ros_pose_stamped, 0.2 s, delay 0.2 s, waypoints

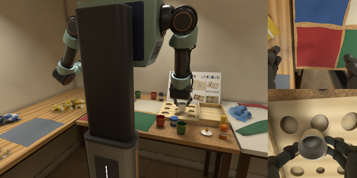R 488 -234 93, -1 0 -100, 0 100 0, 48, tips 0 -33 145, 12 33 147, -12 32 146. L 406 358 223, 0 -1 -100, 0 -100 1, 126, tips 0 75 145, 12 -74 147, -12 -74 147. Base. Camera -592 -282 510, 90 34 -28, 35 -94 -2
right_pose: {position: {x: 0.4882, y: -0.2341, z: 0.0927}, orientation: {x: 0.000, y: -1.000, z: 0.001, w: 0.004}}
right_gripper: {position: 0.0482}
right_thumb: {thumb_x: 0.0000, thumb_y: -0.0331, thumb_z: 0.1452}
right_index: {index_x: 0.0115, index_y: 0.0327, index_z: 0.1466}
right_middle: {middle_x: -0.0115, middle_y: 0.0317, middle_z: 0.1463}
left_pose: {position: {x: 0.4059, y: 0.3583, z: 0.2232}, orientation: {x: 1.000, y: 0.000, z: 0.002, w: 0.003}}
left_gripper: {position: 0.1261}
left_thumb: {thumb_x: 0.0000, thumb_y: 0.0751, thumb_z: 0.1454}
left_index: {index_x: 0.0115, index_y: -0.0741, index_z: 0.1465}
left_middle: {middle_x: -0.0115, middle_y: -0.0741, middle_z: 0.1465}
base: {forward: 0.0000, left: 0.0000, turn_left: 0.000}

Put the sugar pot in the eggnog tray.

right_pose: {position: {x: 0.5316, y: -0.2155, z: 0.0906}, orientation: {x: 0.000, y: -1.000, z: 0.000, w: 0.000}}
right_gripper: {position: 0.0334}
right_thumb: {thumb_x: 0.0000, thumb_y: -0.0226, thumb_z: 0.1426}
right_index: {index_x: 0.0115, index_y: 0.0227, index_z: 0.1448}
right_middle: {middle_x: -0.0115, middle_y: 0.0228, middle_z: 0.1446}
left_pose: {position: {x: 0.4056, y: 0.3589, z: 0.2229}, orientation: {x: 1.000, y: 0.000, z: 0.002, w: 0.002}}
base: {forward: 0.0002, left: -0.0003, turn_left: 0.000}
